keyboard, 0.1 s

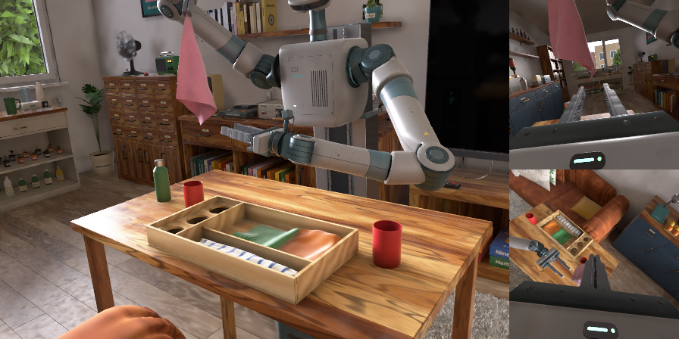R -184 -105 1291, -18 79 -59, -98 -12 13, 2. L -86 242 1280, -76 -14 63, 64 0 77, 45. Base. Camera 460, -2 28 96, 100 6 0

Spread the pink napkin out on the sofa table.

L> a9 r2 w7
